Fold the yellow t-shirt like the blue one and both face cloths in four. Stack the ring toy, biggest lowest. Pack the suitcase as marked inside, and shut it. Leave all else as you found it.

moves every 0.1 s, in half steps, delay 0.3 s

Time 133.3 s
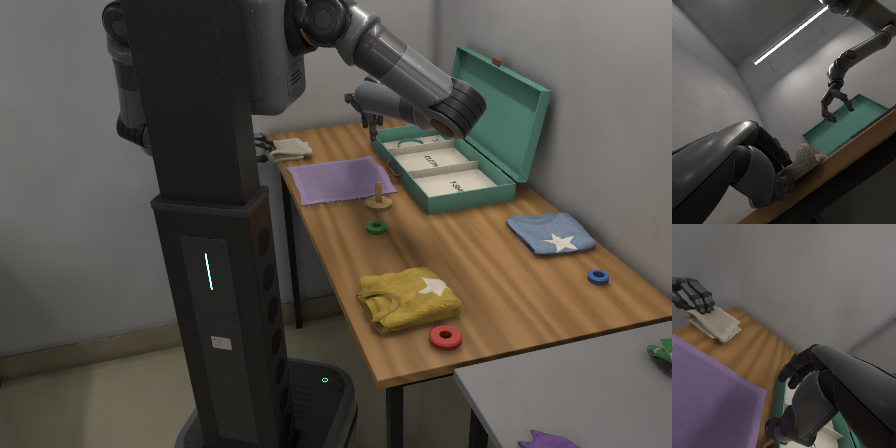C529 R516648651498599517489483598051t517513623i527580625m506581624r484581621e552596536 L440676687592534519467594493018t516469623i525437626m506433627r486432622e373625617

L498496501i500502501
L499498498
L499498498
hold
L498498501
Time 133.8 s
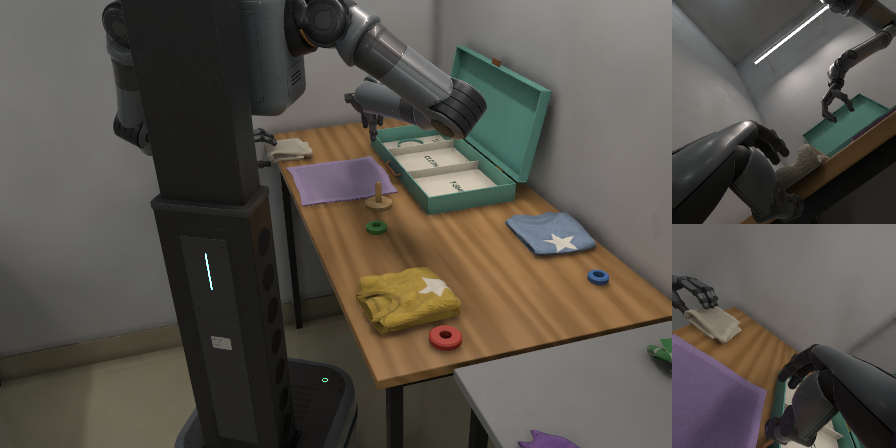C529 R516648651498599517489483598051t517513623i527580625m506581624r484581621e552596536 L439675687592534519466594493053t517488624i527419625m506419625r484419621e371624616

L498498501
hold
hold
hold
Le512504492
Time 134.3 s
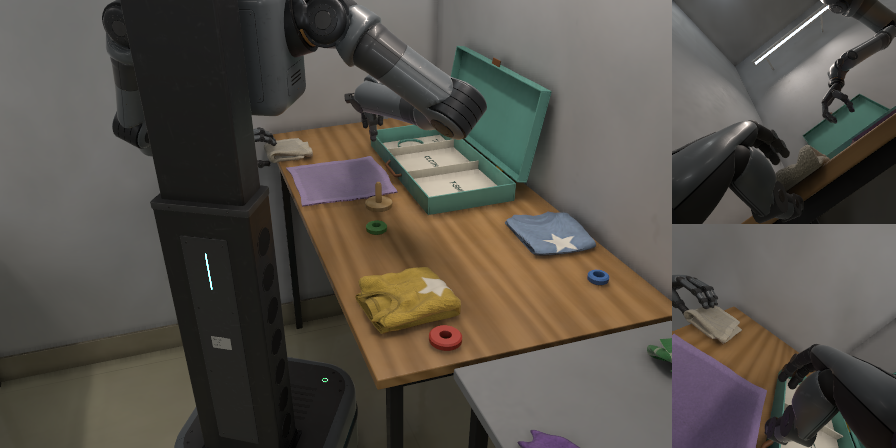C529 R516648651498599517489483598051t517513623i527580625m506581624r484581621e552596536 L439675687592534519466594493053t517488623i527419625m506419625r484419621e371624616

Le523510486
Le528512482
L500498500e528510484
L481496494e513508477
L458492489499500503500e490506470
L449488486500500506500
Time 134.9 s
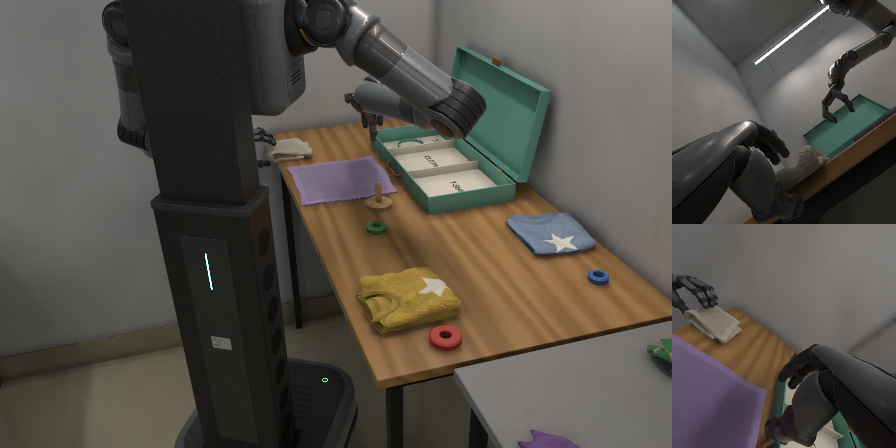C529 R516648651498599517489483598051t517513623i527580625m506581624r484581621e552596536 L439675687592534519466594493053t517488623i527419625m506419625r484419621e374626613

L456484488498498507500
L470480491496496512500
L482474496496494518500
L488468496494490521500
L490462495493490523500
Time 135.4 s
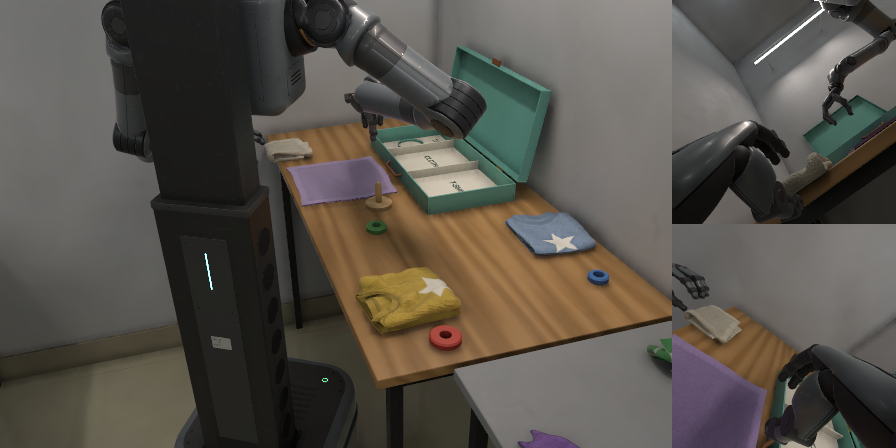C529 R516648651498599517489483598051t517513623i527580625m506581624r484581621e552596536 L429672684590539520462592491053t517488623i527419625m506419625r484419621e370627602

L492460496493490523500
L495460497492488526500
L501464497490488527500
L504466499489486525500e450474477
L508470499487486525500e449470488
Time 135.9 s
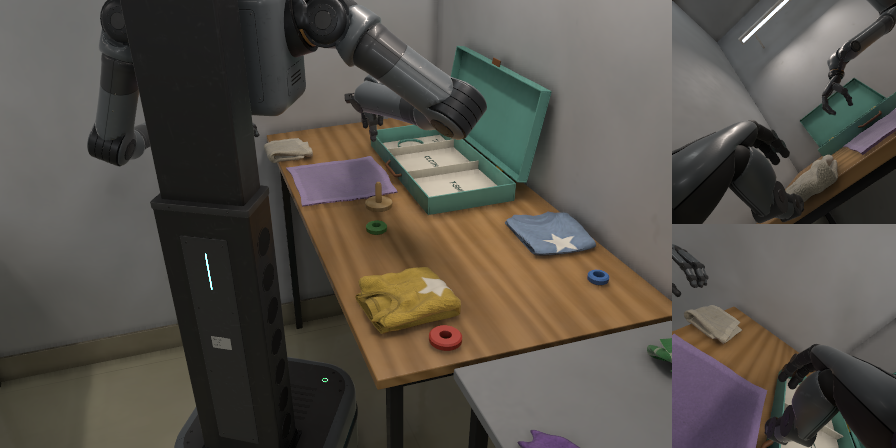C529 R516648651498599517489483598051t517513623i527580625m506581624r484581621e552596536 L426664684579557523446582483053t517488623i527419625m506419625r484419621e362625591

L510472499486486526500e451468498
L513472500486486526500
L515474499486486526500
L519472500487486525500
L519474500487486525500
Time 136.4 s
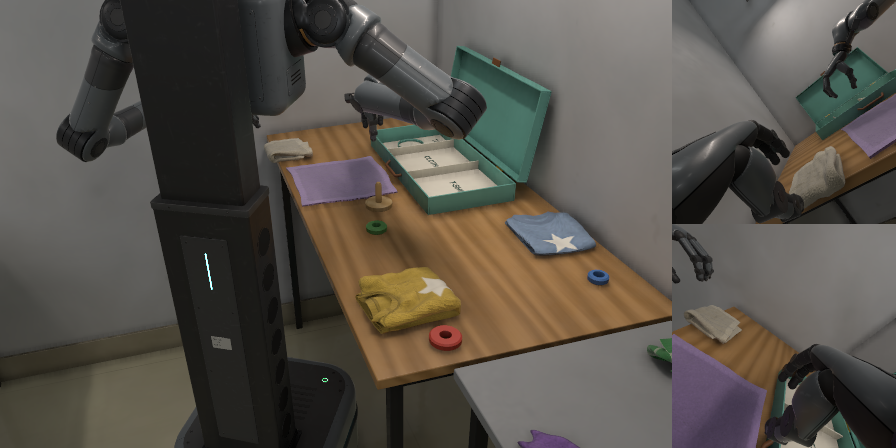C529 R516648651498599517489483598051t517513623i527580625m506581624r484581621e552596536 L426656683559577524430564467053t517488623i527419625m506419625r484419621e349618585

L519480500487486525500
L517484501487486523500
L515486501487488523500
L515488499487488523500
L514490497488486521500
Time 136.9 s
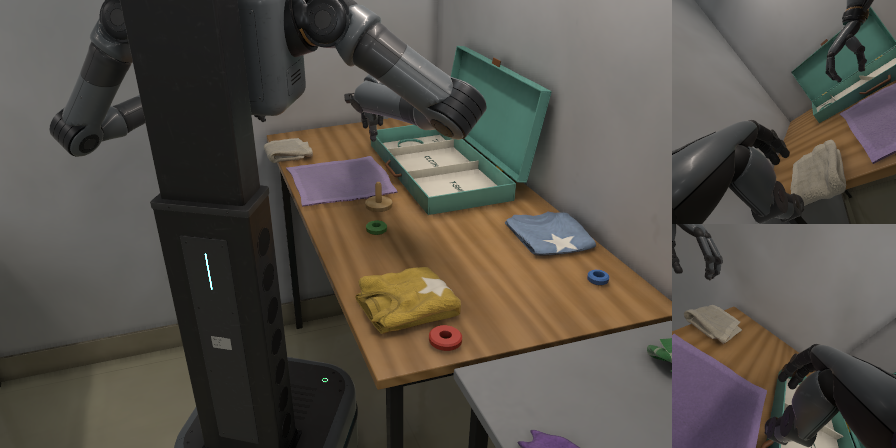C529 R516648651498599517489483598051t517513623i527580625m506581624r484581621e552596536 L431650683536591520423541451053t517488623i527419625m506419625r484419621e347617588

L513492495489486517500
L513494494488488515500
L512496492488488515500
L512498492489490512500
L510498492491492511500
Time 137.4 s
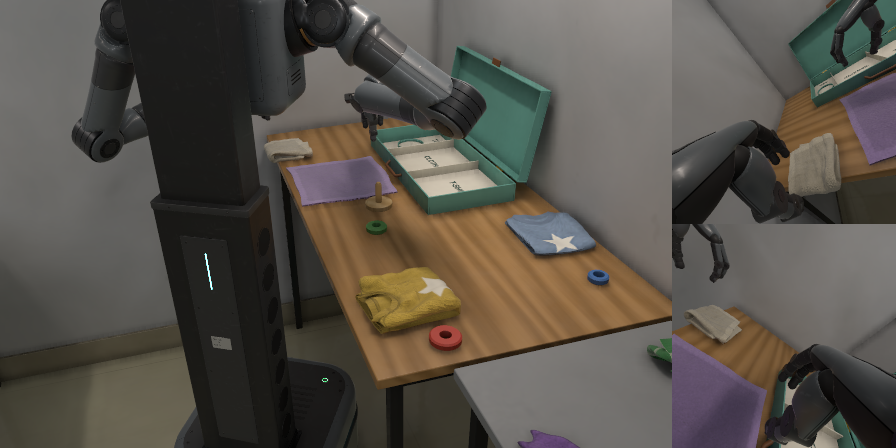C529 R516648651498599517489483598051t517513623i527580625m506581624r484581621e552596536 L434647682515598512424519438053t517488623i527419625m506419625r484419621e356623592

L507498496494494508500
hold
hold
hold
B500500498
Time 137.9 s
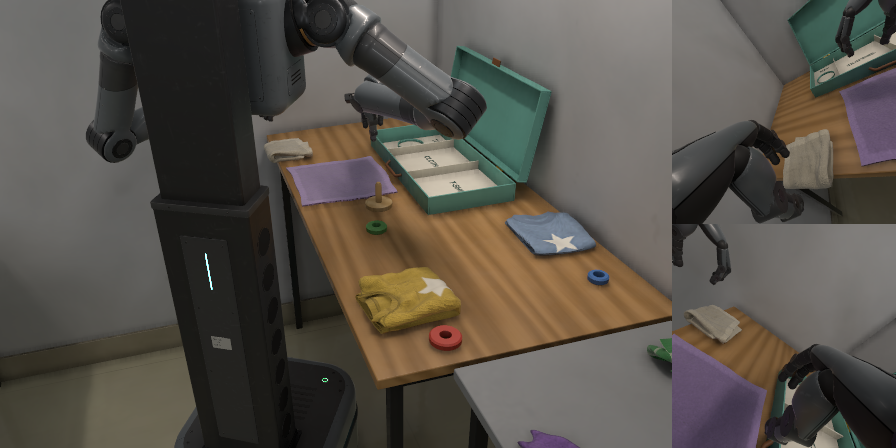C529 R516648651498599517489483598051t517513623i527580625m506581624r484581621e552596536 L436646680504600504429505430053t517488623i527419625m506419625r484419621e362625597

B500500491
B500500478
B500500463
R501500497 B500500451
R503500497 L504500499 B500500442
B500500435
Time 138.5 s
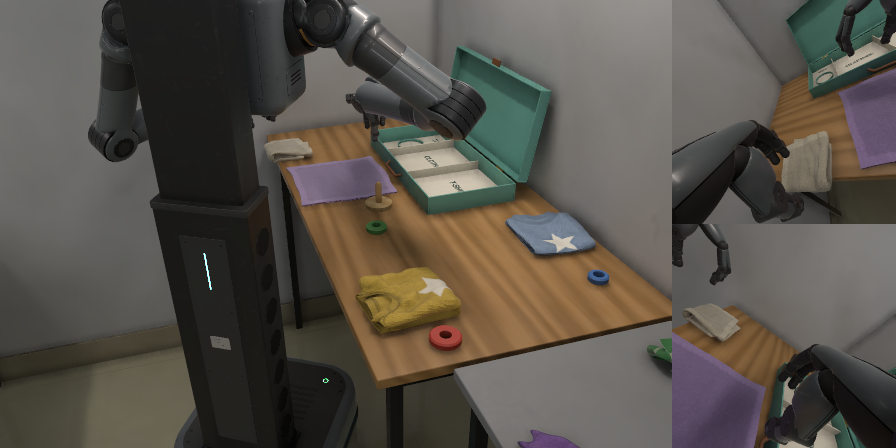C529 R518648649499599517491483598051t517513623i527580625m506581624r484581621e552596533 L439646680504600504427505432053t517488623i527419625m506419625r484419621e363625599

B500500428
B500500424
B500500422
B500500423
B500500426
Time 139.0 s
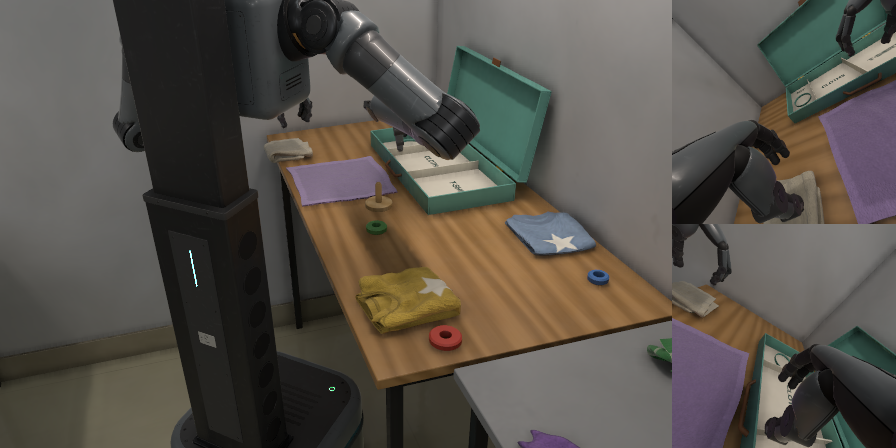C529 R536648629502599517513483598051t517513623i527580625m506581624r484581621e543596509 L465647677504600503414505449053t517488623i527419625m506419625r484419621e373625614

B500500431
B500500440
B500500449
B500500460
B500500471
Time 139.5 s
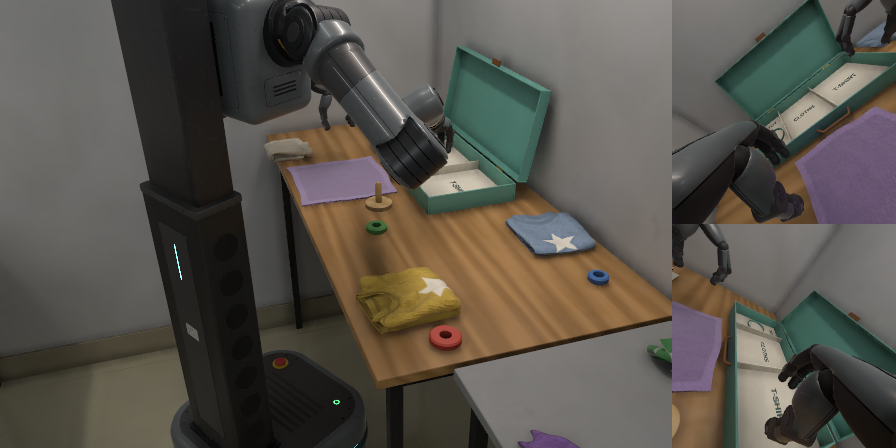C529 R551648599507599516540483590051t517513623i527580625m506581624r484581621e525596482 L497647664505600502403505475053t517488623i527419625m506419625r484419621e391625630

R499500503 L498500501 B500500484
L497500503
hold
hold
hold
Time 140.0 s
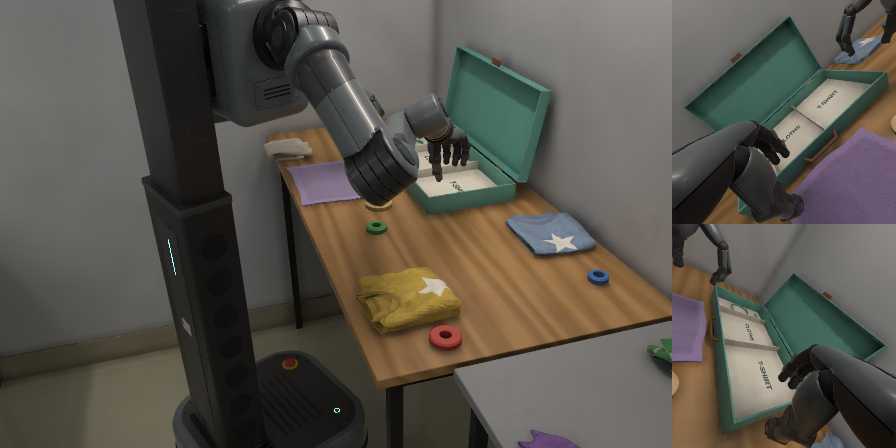C529 R555648583509599515552483584051t517513623i527580625m506581624r484581621e513596470 L511646655505600501401505489053t517488623i527419625m506419625r484419621e401625636

hold
R491498510500496500500 L490500497500508500500
R479496520498492501500 L479502494501514502500
R471496527496490501500 L473504494501518502500
R469496527496490501500 L472504493501522502500
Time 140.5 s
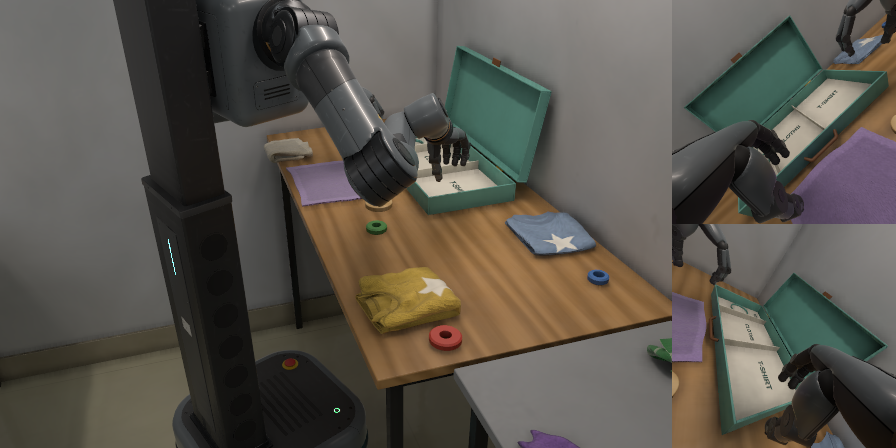C529 R555648584509599514552483584051t517513623i527580625m506581624r484581621e513596471 L510646656505600501401505489053t517488623i527419625m506419625r484419621e400625636

R470498529496488501500 L471504491500524500500
R469498532496486501500 L470504491499524503500
R464496536499486503500 L465504491499528503500
R462496538497486503500 L463506491501530502500
R464498542496484501500 L463506491501530502500
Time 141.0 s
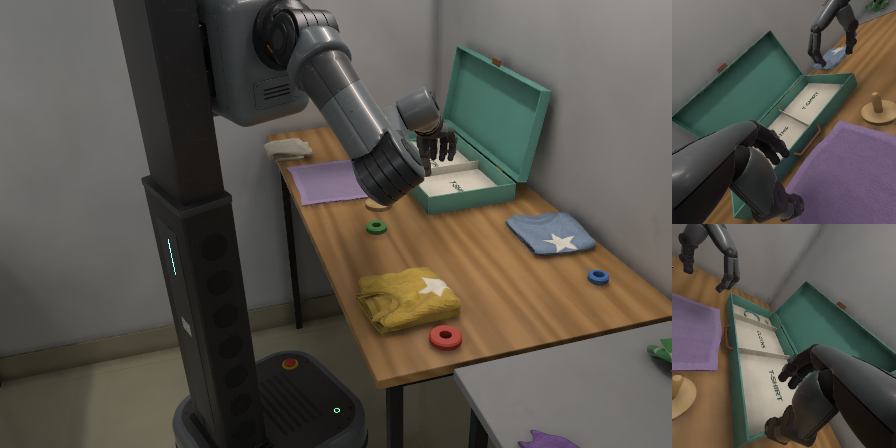C529 R548647590507599512544486589051t517513623i527580625m506581624r484581621e517599475 L503647654504600501400504507053t517488623i527419625m506419625r484419621e393621639

R462498544496484501500 L463508489499530503500
R462500544496484501500 L465508489499532504500
R463500546496484501500 L465508489501534504500
R464500548495482504500 L465508489501534502500
R464500550494480502500 L464508487498534501500e482482510
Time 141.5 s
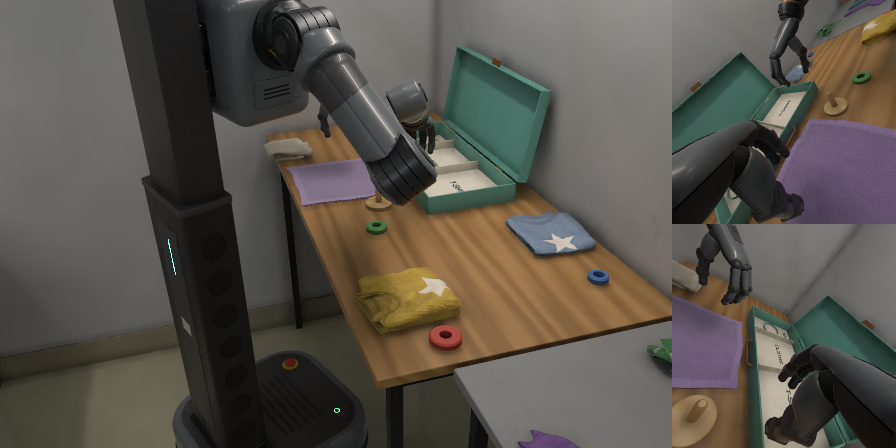C529 R538647601504599510531489594051t517513623i527580625m506581624r484581621e523603484 L494649651502600500406502534053t517488623i527419625m506419625r484419621e385615645

R465502552496480501500 L465508484498534501500
R464504555496480501500 L467508484500534500500
R466508554496480501500 L470508481500534500500
R466512556498480501500 L472508480501534502500
R469516553497480499500 L474508479501532502500
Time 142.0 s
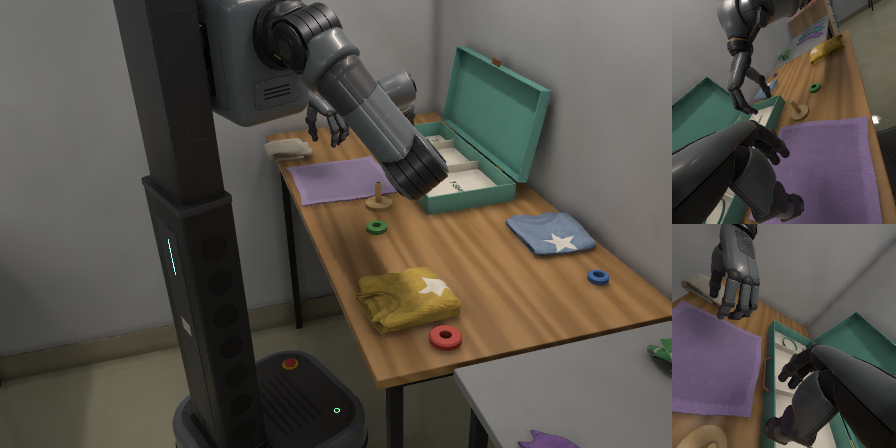C529 R528647614501600506514494599051t517513623i527580625m506581624r484581621e530608498 L484651648501600500421501562053t517488623i527419625m506419625r484419621e380609649

R471518552497480499500 L475508477500532500500
R474520547496482501500 L476510474498532501500
R476520542496482501500 L477510476498530501500
R480520534498484501500 L478512478500526500500
R482522529500486500500 L480514477500526500500
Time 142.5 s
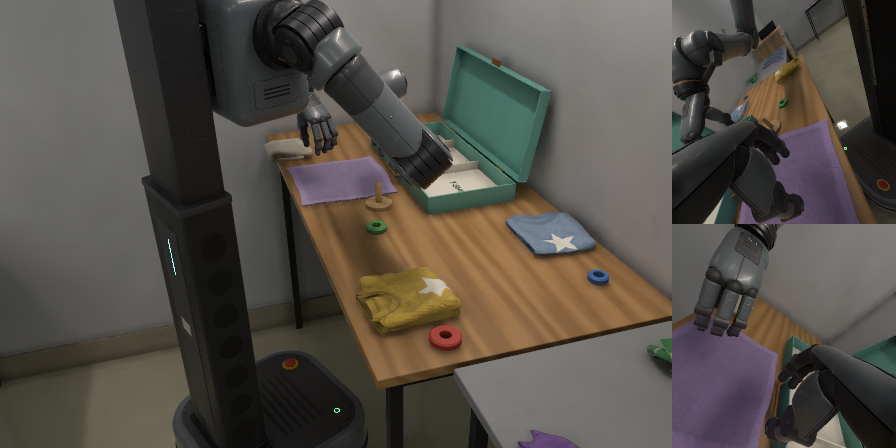C529 R520651629501600502495498600051t517513623i527580625m506581624r484581621e534611515 L476653642500600501444500583053t517488623i527419625m506419625r484419621e378605653

R485526524500490500500 L482514477500524500500
R489530518500494500500 L482516479500522500500
R491530516500496500500 L484528478500520500500
R494528513 L487536479500516500500
R496518506500498500500 L491524486500510500500
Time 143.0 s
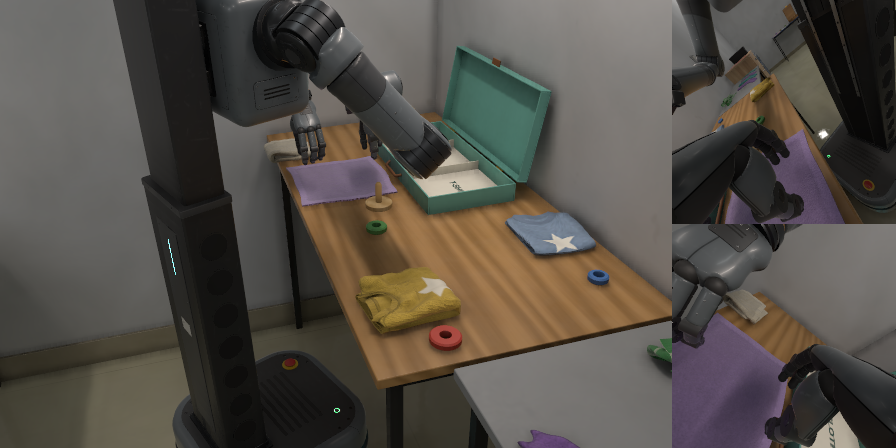C529 R514657638500600500481500598051t517513623i527580625m506581624r484581621e535612527 L471657636500600500467500595053t517488623i527419625m506419625r484419621e378603655

L496508495
R500500500
hold
R500500500
R501506497 L504506499
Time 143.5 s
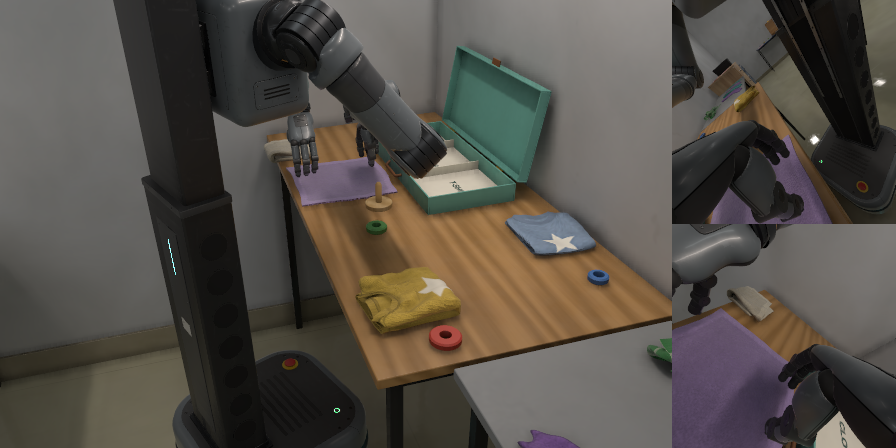C529 R513663641500600500479500598051t517513623i527580625m506581624r484581621e533613529 L467663632500600500479500598053t517488623i527419625m506419625r484419621e379604655

R502514493 L506512498
R501520491 L508518497
R501522491 L507520496e508514491
R502524493 L505522496
R503526495 L504524499
R502526499 L502524499
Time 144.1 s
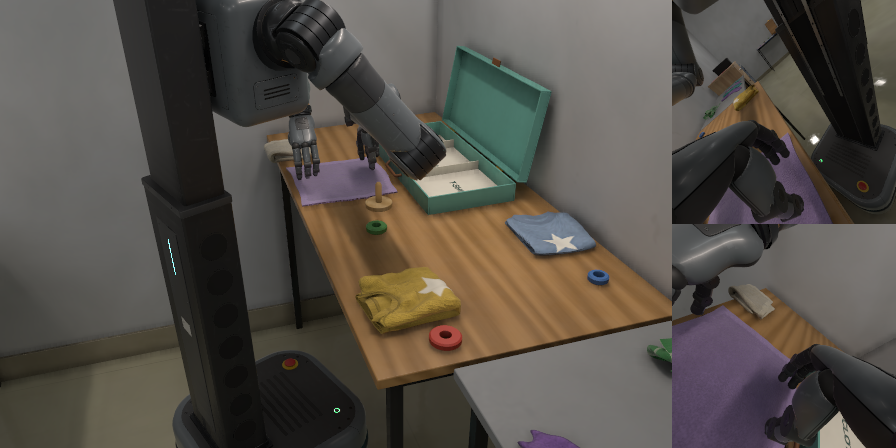C529 R513665640500600500479500598051t517513623i527580625m506581624r484581621e533613528 L468665632500600500479500598053t517488623i527419625m506419625r484419621e380605655

R500524500 L500524500
R500522500 L500520500
R498518501 L500516500
hold
L500502500
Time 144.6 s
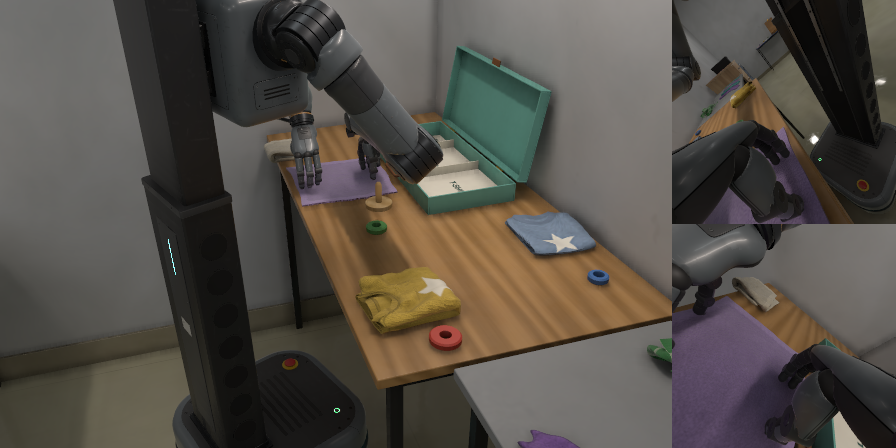C529 R513672639500600500479500598051t517513623i527580625m506581624r484581621e531615528 L469672631500600500479500598053t517488623i527419625m506419625r484419621e381607653

R499502498
L500502500t500499500
hold
Rt501499500i500501500
R500502500 L500502500
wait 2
L500502500
hold
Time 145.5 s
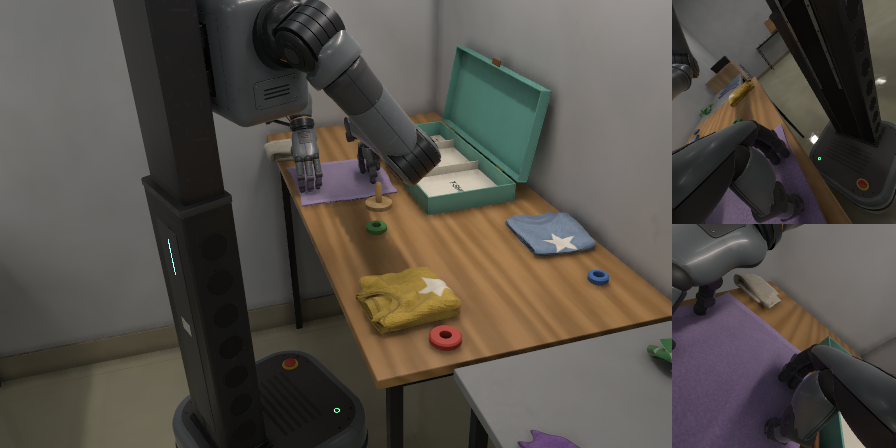C529 R513674639500600500479500598052t517513623i527581625m506581624r484581621e531615528 L469674631500600500479500598052t517488623i527419625m506419625r484419621e382608653

L500504500
hold
Lm500501500
Rt500499501
Rt500503500i500497500m500498500r500497500 Lt500496500i500503500m500503500r500503500
Rt500505500i500495500m500495500r500495500 Lt500495500i500505500m500505500r500505500
Rr500495500 Lt500495500m500505500
Rt500505500i500495500m500495500r500495500 Lt500495500i500505500m500505500r500505500
Rt500504500i500495500m500495500r500495500 Li499505500m500505500r500505500
Rt500504500i500495500m500495500r500495500 Lt500496500i499505500m500505500
Rt500504500i500495500m500495500r500495500 Lt500496500i499506500m500505500r500504500
Rt500504500i500495500m500495500r500495500 Lt500495500i499506500m500505500r500504500
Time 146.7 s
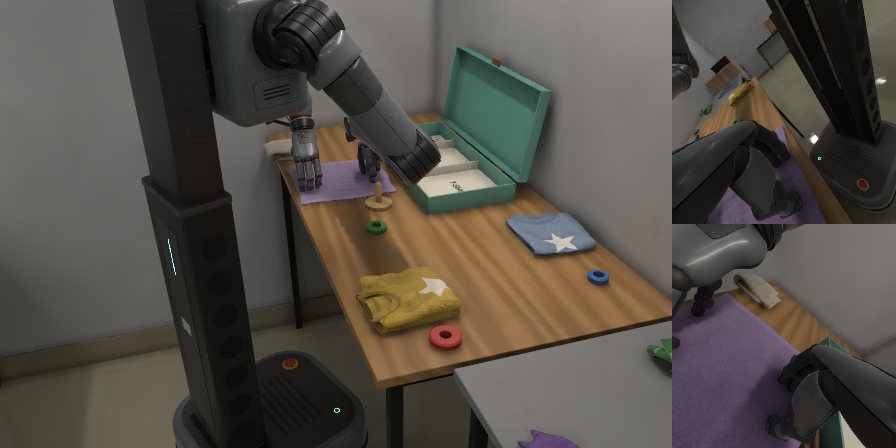C529 R513674639500600500479500598042t517517624i526576625m506575624r485574621e531615528 L469674631500600500479500598043t516484624i526424625m506425625r485425621e382608653

Rt500505500i500495500m500495500r500494500 Lt500495500i499506500m500505500r500504500
Rt500505500i499495500m500495500r500494500 Lt500495500i499506500m500505500r500504500
Rt500505500i499494500m500495500r500494500 Lt501495500i499506500m500505500r500504500
Rt500506500i499494500m500495500r501494500 Lt501495500i499507500m500505500r500504500
Rt500506500i499494500m500495500r501494500 Lt501494500i499507500m500505500r500504500
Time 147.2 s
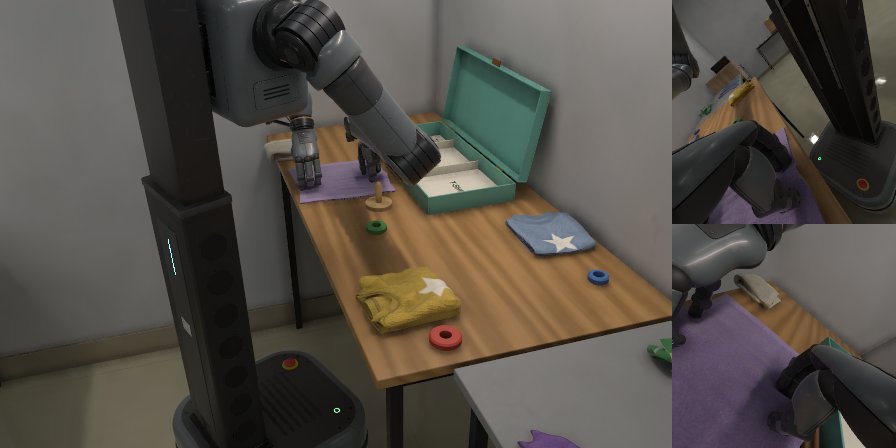C529 R513674639500600500479500598030t517522624i525568625m506568624r486566621e531615528 L469674631500600500479500598030t516479624i525433625m506432625r485432621e382608653

Rt500506500i499494500m500495500r501494500 Lt500494500i499507499m500505500r500504500
Rt500506500i499494500m500495500r501494500 Lt500494500i499508499m500505500r500504500
Rt500506500i499493500m500495500r501494500 Lt500494500i499507500m500505500r500504500
Rt500507499i499493499m500495500r501494499 Lt500494500m500505500r500504500
Rt500507499i499492499m500495500r501494499 Lt500493500i499506499m500505500r500504500
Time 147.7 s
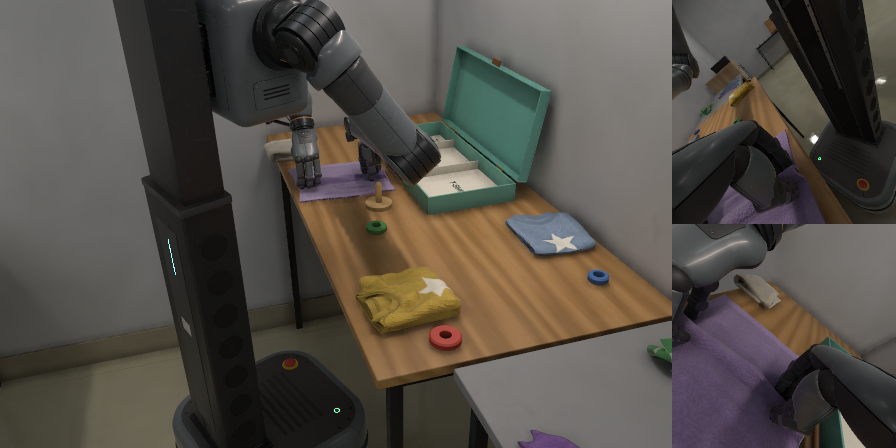C529 R513674639500600500479500598015t517529624i525560625m506560625r487557621e531615528 L469674631500600500479500598015t517473624i524442625m506440625r486438621e382608653

Rt500507500i499493499m500495500 Lt501493500i499506499m500505500r500504500
Rt500502500i499493499m500494500 Lt501492499m500506499r500504500
Ri500497499m500494499 Lt501496499m500506500r500504500
Rt501512497i499493498m500497498 Lt501493498i500503499m500502499r501506500
Rt503528490i499485494m500494496 Lt502478493i499511496m500505497r501507500
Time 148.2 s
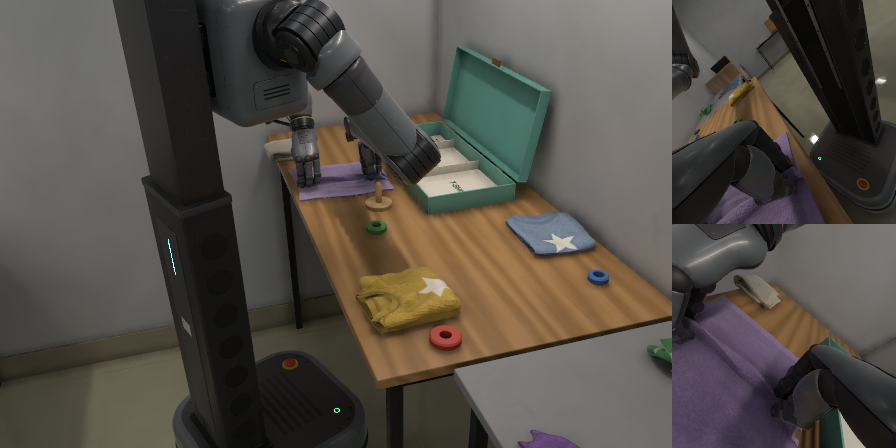C529 R513674639500600500479500598004t516533625i524553626m506554625r487548621e531615528 L469674631501600500479500598004t516468625i524448625m506446625r487444621e382608653

Rt505540482i498478490m500490494 Lt504464485i498519491m500509494
Rt506543478i498475488m500488493 Lt506456478i498524488m500512493
hold
Rm500487493
hold
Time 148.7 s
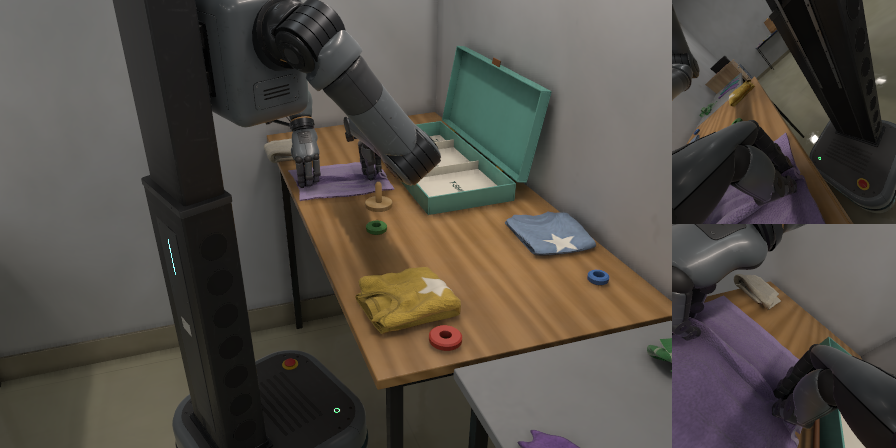C529 R513674639500600500479500598001t516535624i524552625m506553625r487548620e531615528 L470674631501600500479500598002t516466624i524449625m506448625r487452621e382608653

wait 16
R503492503 L499492498496498501500
R502480506497498499500 L499480496494498500500
R503470508495496497500 L500470494493496498500
R501464508493496498500 L500464494491496499500
R500458506493496498500 L500460494489496498500
R499456504493498498500 L502458493488498496500
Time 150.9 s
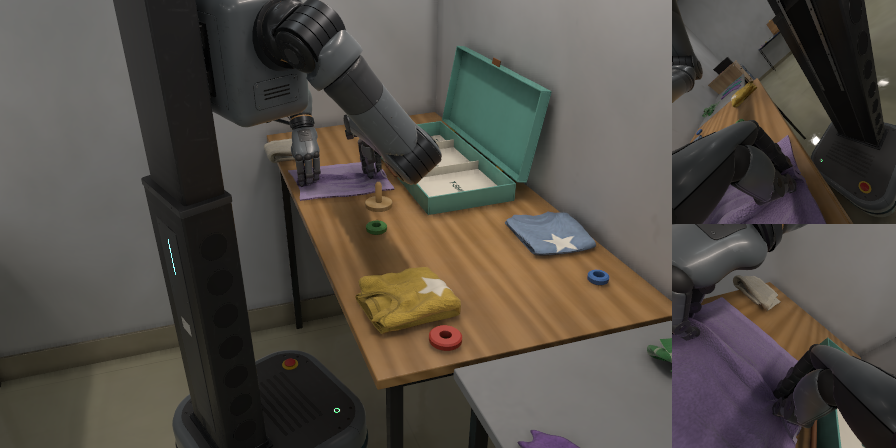C529 R513672639500600499478501598001t515535624i524552625m506554625r487548621e531615528 L470672631500600498478502598001t516466624i524448625m506448625r487452621e381608653

R500456500490498497500 L501456491486498496500
R502454499489500498500 L503454490484500497500e496500495
R503454497489500498500 L501454491482500498500
R503454495489500498500 L501454491482500496500
R501454491489500498500 L501458491484500495500
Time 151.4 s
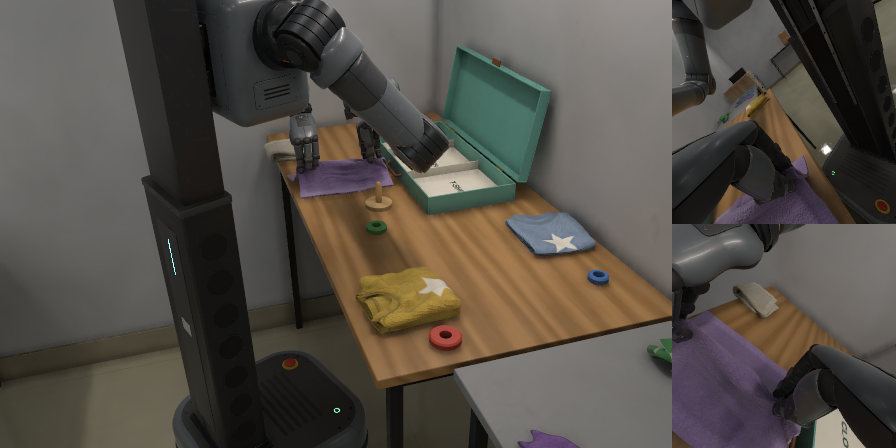C529 R513662640502600492476508597001t515535624i524551625m506553625r487548621e535611533 L470661628504599488476513596001t516466624i524448625m506448625r487452621e379605653

R502456489489500498500 L503460490484500497500
R504462488489500498500 L503462490486500496500
R504466488490500497500 L502466493486500496500
R504468488490500497500 L500472494489500498500
R502474489493500498500 L501478496491500499500
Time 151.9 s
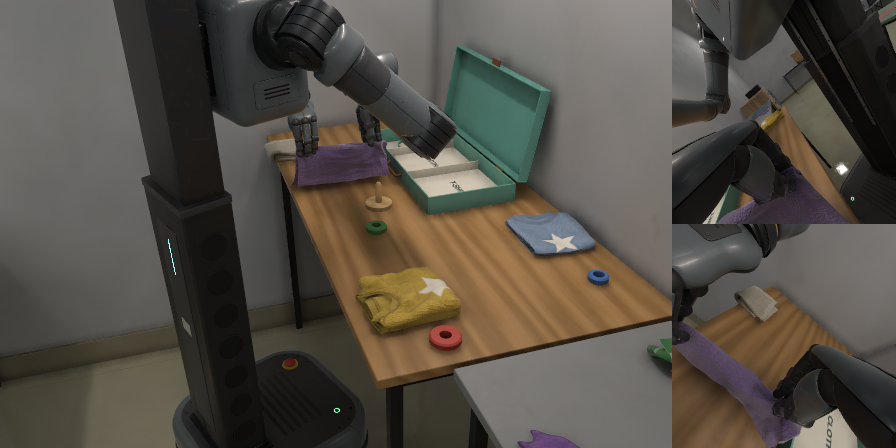C529 R513649638504598482476519595001t515535624i524551625m506553625r487548621e540606537 L471649625507596473476528593001t516465624i524448625m506448625r487452621e378605652

R502486493 L501486497493500498500
R501496497
hold
R500500500
hold
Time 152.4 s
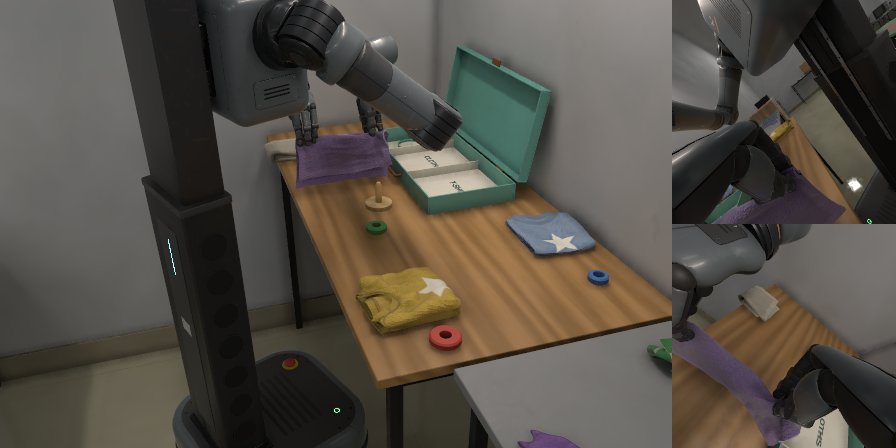C529 R514642635506597476477525594001t515535624i524551625m506553625r487548621e542603539 L471642624510593464477537590001t516465624i524448625m506447625r487452621e378605652

hold
hold
hold
hold
hold
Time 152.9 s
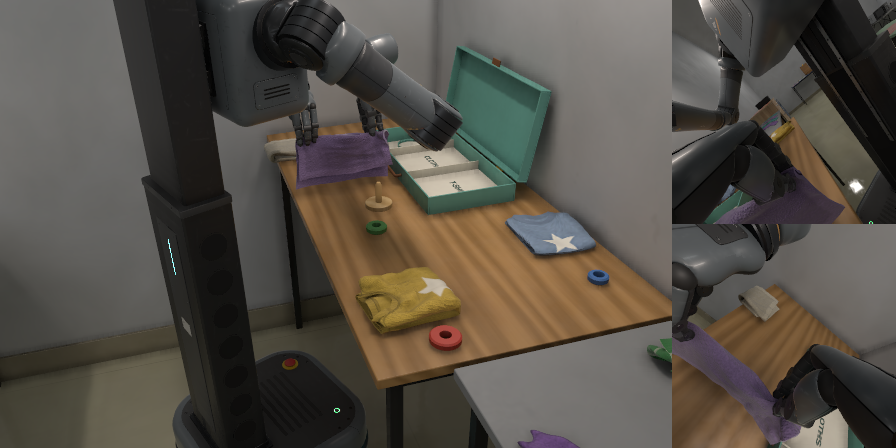C529 R514642635506597476477525594001t515535624i524551625m506553625r487548621e542603539 L471642624510593463477538590001t516465624i524448625m506447625r487452621e378605652

hold
hold
hold
hold
hold
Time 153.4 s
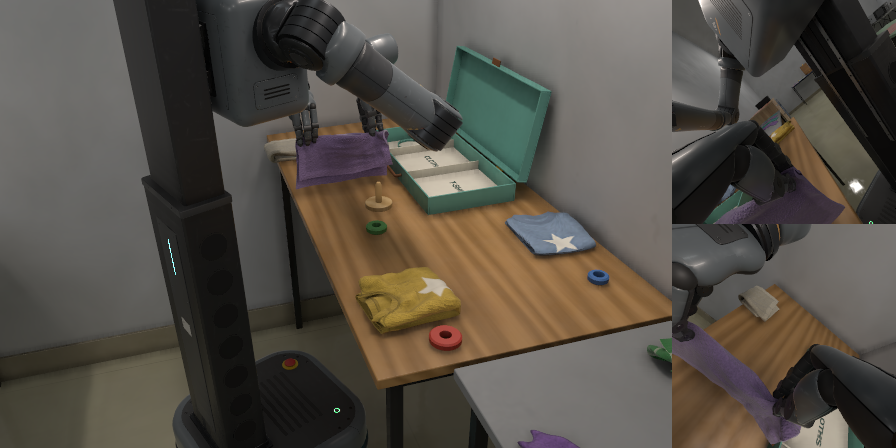C529 R514642635506597476477525594001t515535624i524551625m506553625r487548621e542603539 L471642624510593463477538590001t516465624i524448625m506447625r487452621e378605652

hold
hold
hold
hold
hold
